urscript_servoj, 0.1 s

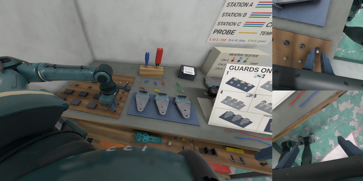R joints 67 77 -59 127 91 -100 48, 346 -319 110, 0 0 -100, 0 -100 0, 110. L joints 86 81 -94 137 83 -85 -16, 302 292 51, 1 0 -100, -96 -29 -1, 18. Torso joints 366. Base. Head 29 43. Camera 101 41 449, 64 36 -68, 49 -87 0
servoj([1.1679, 1.3415, -1.0306, 2.2081, 1.5850, -1.7409, 0.8448]) # right
rq_move(0) # right
servoj([1.5002, 1.4087, -1.6319, 2.3982, 1.4544, -1.4837, -0.2768]) # left
rq_move(214) # left
set_torso([0.366])
set_base([0.000, 0.000, 0.0000])
set_head([0.5132, 0.7508])

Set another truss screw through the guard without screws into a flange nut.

servoj([1.4958, 1.4072, -1.6347, 2.3970, 1.4487, -1.4798, -0.2757]) # left
